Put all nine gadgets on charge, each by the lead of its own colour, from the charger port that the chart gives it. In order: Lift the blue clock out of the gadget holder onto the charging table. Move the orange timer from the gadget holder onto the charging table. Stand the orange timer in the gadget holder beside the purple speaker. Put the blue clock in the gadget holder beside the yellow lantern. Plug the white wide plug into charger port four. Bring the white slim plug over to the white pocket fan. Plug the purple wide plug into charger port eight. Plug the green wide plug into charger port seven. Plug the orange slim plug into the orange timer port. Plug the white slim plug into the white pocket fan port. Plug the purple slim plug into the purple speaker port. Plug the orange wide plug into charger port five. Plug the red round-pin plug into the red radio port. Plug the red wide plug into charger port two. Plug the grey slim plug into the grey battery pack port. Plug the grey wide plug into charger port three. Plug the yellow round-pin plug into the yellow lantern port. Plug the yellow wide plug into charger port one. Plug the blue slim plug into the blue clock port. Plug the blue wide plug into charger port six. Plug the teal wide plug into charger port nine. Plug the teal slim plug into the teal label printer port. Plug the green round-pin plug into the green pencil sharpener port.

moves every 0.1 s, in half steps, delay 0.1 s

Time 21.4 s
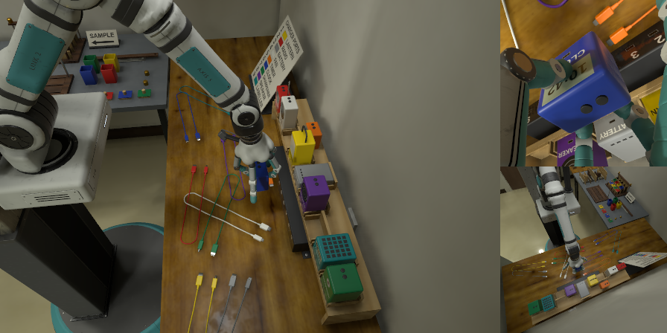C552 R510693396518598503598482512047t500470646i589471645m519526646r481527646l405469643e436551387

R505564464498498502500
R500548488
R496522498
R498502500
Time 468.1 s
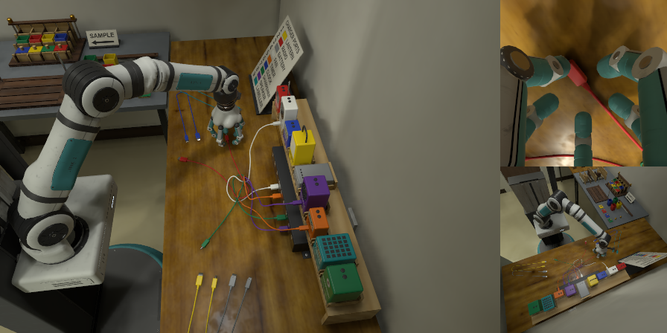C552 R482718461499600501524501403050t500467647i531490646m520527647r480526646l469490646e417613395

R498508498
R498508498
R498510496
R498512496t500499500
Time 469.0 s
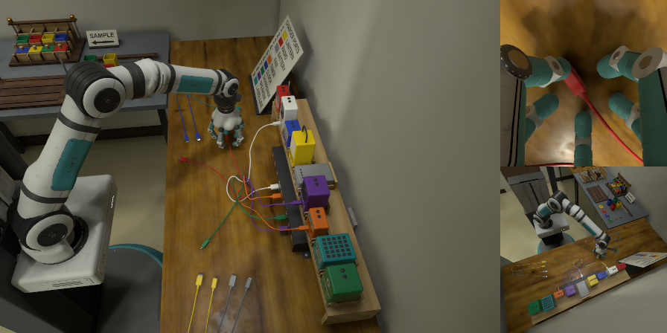C552 R482720462499600503524503403049t500468645i531490646m520527647r480526646l469490646e418613395

R498510496498500500500i496501500m497496500r503497500l504501500
Rm497496500r503497500
Ri496501500m497496500r503496500l504501500
Rt500498501i496501500m497496500r503496500l504502500
Ri496501500m497496500r503496500l504502500
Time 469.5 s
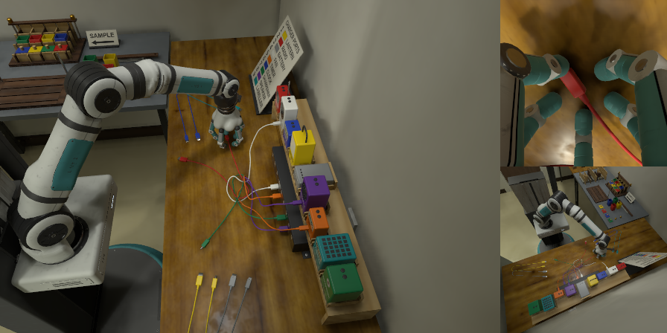C552 R482721462499600503524503403044t500466646i527491646m516522647r484523647l473491646e418613395

R498504496500500500500i496501500m497496500r503496500l504502500
R498506496i496502500m497496500r503496500l504501500
Ri496502500m497496500r503496500l504501500
R496506496500500500500i495502500m497496500r503496500l505502500
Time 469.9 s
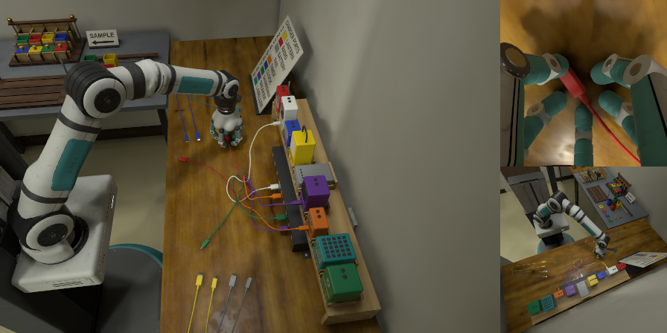C552 R482721462500600503524503403036t500465646i522493646m512517647r487517647l478493646e418613395

Ri493502500m497496500r503496500l508502500
Ri496501500m497496500r503496500l505501500
Ri495501500m497496500r503496500l505501500
Ri499500499m499499499r500499499l501501499
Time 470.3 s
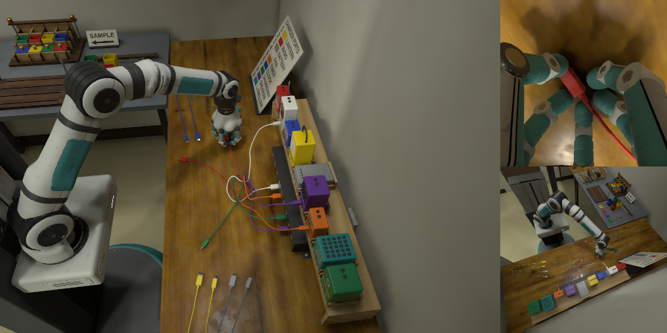C552 R482721461500600504524504403029t500465646i517495647m509513647r490514647l484495647e418613394

Rt500502500i498501499m499499499r501499499l502501499
Rm499499499r501499499l502501499
hold
R498504496i504499500m503504500r498503500l497499500
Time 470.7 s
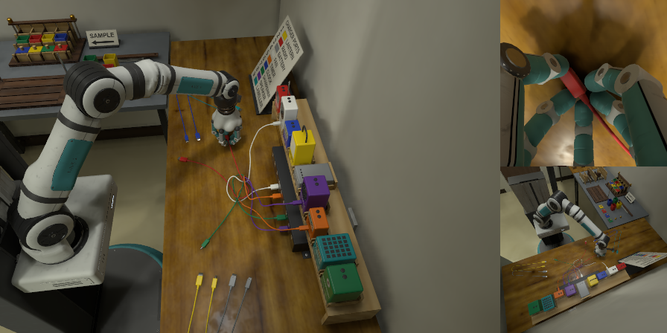C552 R482721462499600504524504403026t500466646i515495646m508511646r491512646l485496646e418613394

R498502496t500500501i512496501m508512501r492510501l488496501
R498500496t500499501i518494501m512516501r489515501l482494501
Rm510514501r490513501
R496498498r494508500
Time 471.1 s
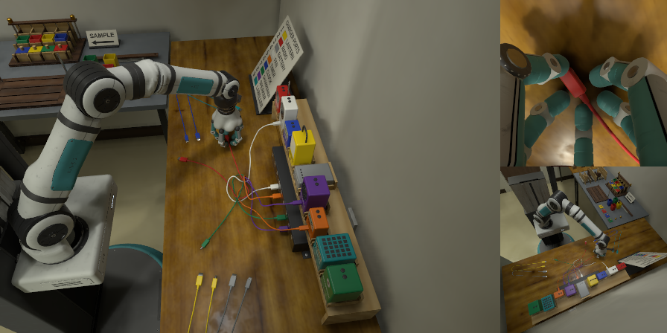C552 R482721462499600504524504403044t500465647i527491646m516523646r484523647l473492647e417613394

R496496498l496498500
R498492498m501501500
R498486498
R498480498
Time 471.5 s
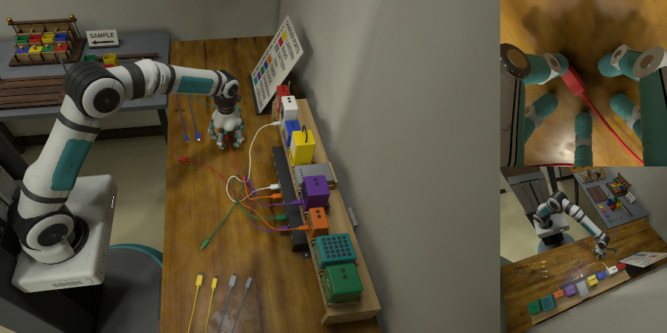C552 R482720461499600503524503403054t500465647i533489647m520528647r480528647l467489647e417612394

R498480498
R498486498
hold
hold
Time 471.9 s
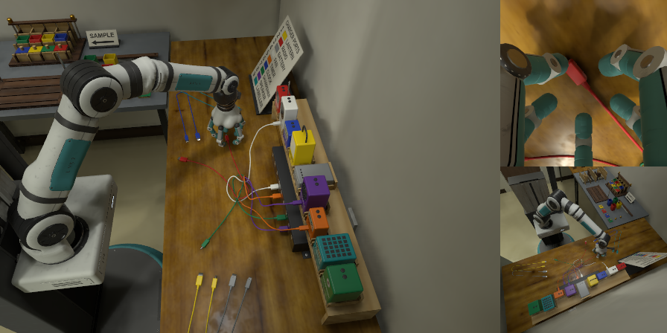C552 R482717461499600503524503403054t500465647i533489647m520528647r480528647l467489647e416612393

hold
R498508500498498500500
R498514502496496500500
R498514500
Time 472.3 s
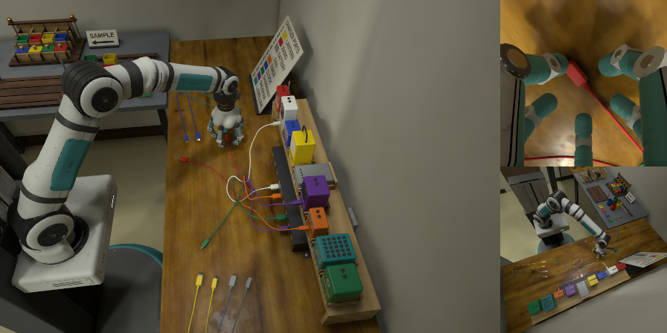C552 R481719462499600501526501403054t500465647i533489647m520528647r480528647l467489647e417613395

R498508498
R498506498
R500506498
R500504498
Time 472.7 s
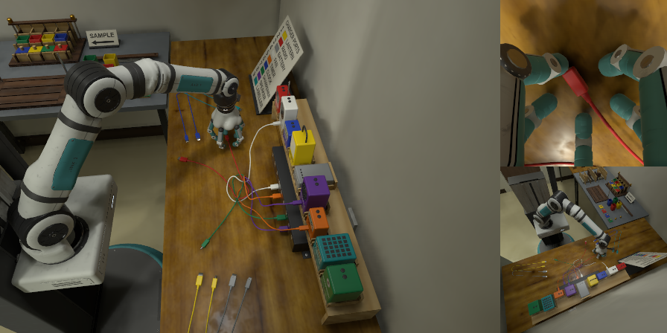C552 R482721462499600501526502403054t500465647i533489647m520528647r480528647l467489647e417613395

R500504498
hold
R498504496
Rt500500499
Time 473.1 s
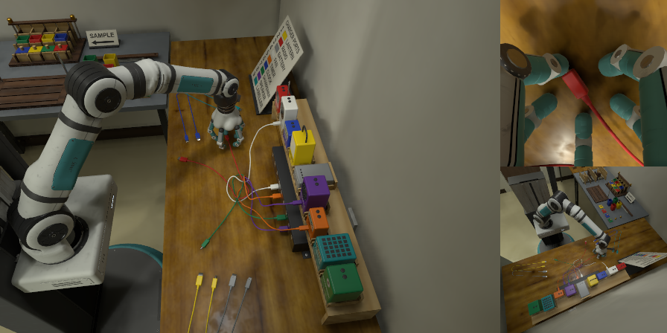C552 R481721462499600502526502403054t500465647i533489647m520528647r480528647l467489647e418613395

hold
hold
R498504498t500500501m500501500
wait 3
R498504498t500501500i498500500m499499500r501499500l502501500
Rt500504500i495501500m497497500r503496500l505502500
Rt500504500l505502500
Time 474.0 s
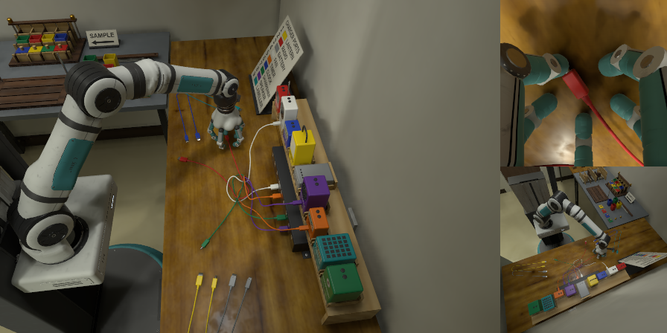C552 R481721462499600502526502403053t500466646i532489647m520528646r480528646l468489647e418614395

Rt500504500i495502500m498496500r503496500l505502500
R500506496500500500500t500504500i495502500m498496500r503496500l506502500
Rt500504500i495502500m498496500r503496500l506502500
R498506494500500500500t500505500i495502500m497496500r503496500l506502500
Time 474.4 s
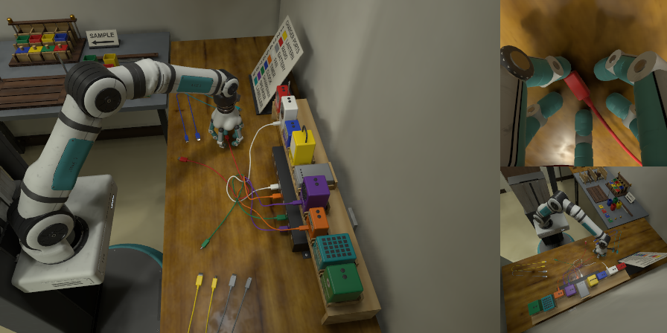C552 R481721462499600502526502403043t500469646i526491647m517524646r483523646l474492647e418614395

Rt500504500i495502500r503496500l506502500
R498506496500500500500t500504500i495502499m497497500r503496500l506502499
Rt500506500i494502499m497496500r503495500l506502499
R498506496500500500500t500509500i495501500m495493500r504494500l505502500
